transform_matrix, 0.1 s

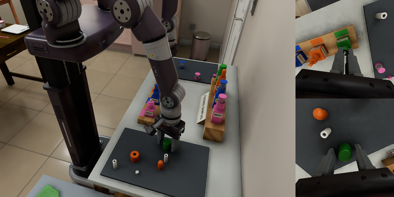R 452 -270 28, 0 0 -100, -94 35 0, 49. L 349 135 101, 0 0 -100, 49 87 0, 11. Base. Camera 524 -780 646, -22 75 -62, 96 29 1
right matrix: -0.353 -0.936 -0.005 0.452 -0.936 0.353 0.000 -0.270 0.001 0.004 -1.000 0.028; gripper: 0.049
left matrix: -0.870 0.492 -0.001 0.349 0.492 0.870 0.000 0.135 0.001 -0.001 -1.000 0.101; gripper: 0.011
base: 0.000 0.000 0.000

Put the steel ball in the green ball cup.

right matrix: -0.353 -0.936 -0.001 0.452 -0.936 0.353 -0.001 -0.270 0.001 0.001 -1.000 0.026
left matrix: -0.870 0.492 -0.001 0.349 0.492 0.870 -0.002 0.135 0.000 -0.002 -1.000 0.102; gripper: 0.009
